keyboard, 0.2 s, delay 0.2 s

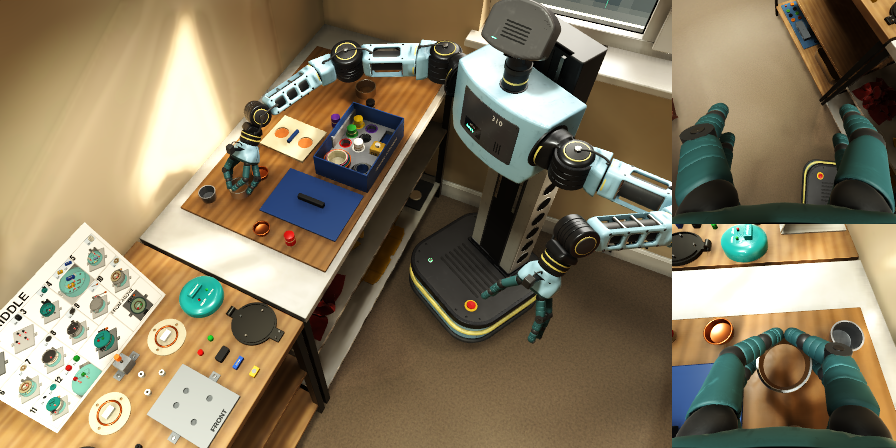R -388 1222 1008, -38 71 -59, -84 0 54, 0, tips 19 -8 131, 19 8 131, -19 37 131, -19 -37 132. L 305 1105 513, -49 79 -37, -61 0 79, 112, tips 19 66 131, 19 -66 131, -19 -66 131, -19 66 131. Base. Camera 1316, -6 82 57, 100 7 0

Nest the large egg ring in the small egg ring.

R> d40 r13 w8 q6
